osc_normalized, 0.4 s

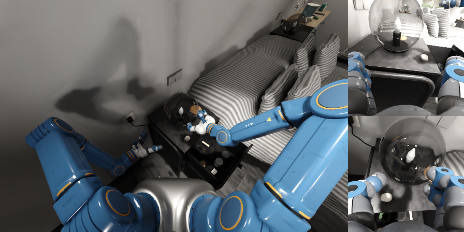R 459 -105 461, 73 47 -50, 64 -74 23, 57, tips 0 -41 116, 15 39 117, -15 39 117. L 383 142 351, 71 -70 -7, -68 -71 19, 115, tips 0 72 116, 15 -71 117, -15 -71 117. Camera 54 2 1039, 60 2 -80, 3 -100 0

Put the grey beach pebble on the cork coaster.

[0.003, -0.001, -0.224, 0.000, 0.000, 0.000, 0.01, 0.000, 0.000, 0.000, 0.000, 0.000, 0.000, 0.000, 0.000, 0.000, 0.003, 0.000, -0.227, 0.000, 0.000, 0.000, -1.00, 0.000, 0.000, 0.000, 0.000, 0.000, 0.000, 0.000, 0.000, 0.000]
